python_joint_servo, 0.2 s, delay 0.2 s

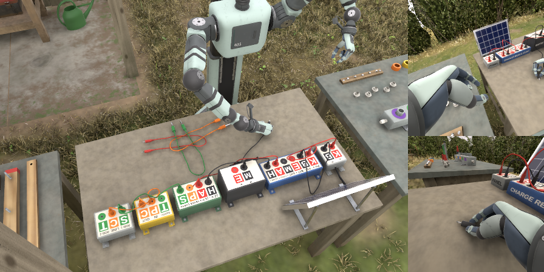R joints 90 25 46 87 -8 -22 -44, 452 21 11, -50 51 -70, 71 71 0, 0, tips 13 30 105, 16 50 106, 5 37 60, -8 34 53. L joints 160 17 -73 126 -70 -22 -21, 347 374 254, 6 -54 -84, -99 -12 0, 14, tips 13 -21 104, 13 -58 105, 5 -37 62, -8 -34 56. Torso joints 712. Base. Camera 1259 -561 1238, -56 17 -81, 30 95 0
right.servo_j([1.566, 0.441, 0.801, 1.523, -0.138, -0.383, -0.771])
right.gripper.move(0.000)
right.move_thumb(0.013, 0.030, 0.105)
right.move_index(0.016, 0.050, 0.106)
right.move_middle(0.005, 0.037, 0.060)
right.move_ring(-0.008, 0.034, 0.053)
left.servo_j([2.791, 0.293, -1.271, 2.201, -1.226, -0.390, -0.359])
left.gripper.move(0.014)
left.move_thumb(0.013, -0.021, 0.104)
left.move_index(0.013, -0.058, 0.105)
left.move_middle(0.005, -0.037, 0.062)
left.move_ring(-0.008, -0.034, 0.056)
torso.move(0.712)
base.move(0.000, 0.000, 0.000)

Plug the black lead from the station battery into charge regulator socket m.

right.servo_j([1.586, 0.448, 0.802, 1.543, -0.132, -0.379, -0.763])
right.move_thumb(0.014, 0.040, 0.102)
right.move_index(0.015, 0.039, 0.102)
right.move_middle(0.005, 0.037, 0.055)
right.move_ring(-0.008, 0.034, 0.050)
left.move_thumb(0.013, -0.020, 0.104)
left.move_ring(-0.008, -0.034, 0.055)
